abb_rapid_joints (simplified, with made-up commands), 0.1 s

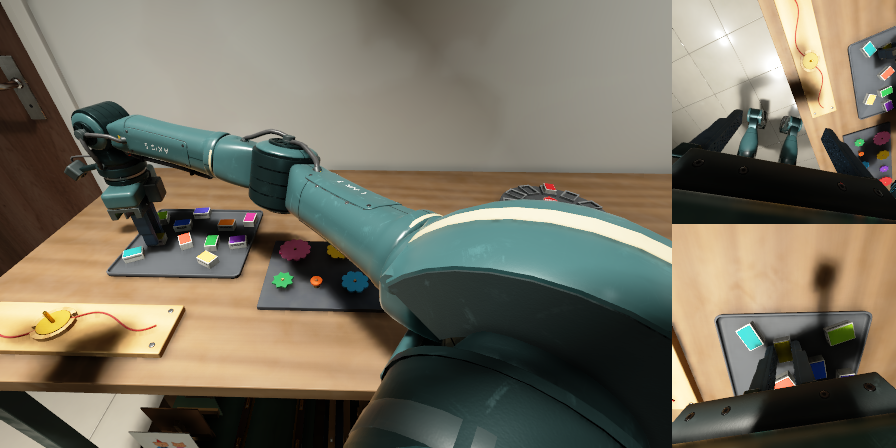R joints 84 20 -72 43 -105 97 -26, 632 -231 26, 0 1 -100, 72 -69 -1, 21. L joints 122 10 -98 73 -59 97 -117, 462 4 225, 0 0 -100, 0 -100 0, 110. Torso joints 250. Base. Head -54 37. Camera 81 -70 392, 47 -65 -60, -81 -59 0
T_ROB_R: MoveAbsJ [84.4,20.4,-71.5,42.7,-105.2,97.1,-25.8], v10, fine, tool0;
T_ROB_R: g_MoveTo 21.3;
T_ROB_L: MoveAbsJ [122.0,9.7,-97.9,73.3,-59.2,97.0,-116.6], v10, fine, tool0;
T_ROB_L: g_MoveTo 110.0;
Set_torso [250.0];
Set_base [0.0,0.0,0.0];
Set_head [-53.9,36.9];

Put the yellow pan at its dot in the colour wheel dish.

T_ROB_R: MoveAbsJ [86.2,20.8,-71.2,43.4,-104.7,99.1,-25.5], v100, fine, tool0;
T_ROB_R: g_MoveTo 17.6;
Set_base [0.1,0.2,0.0];
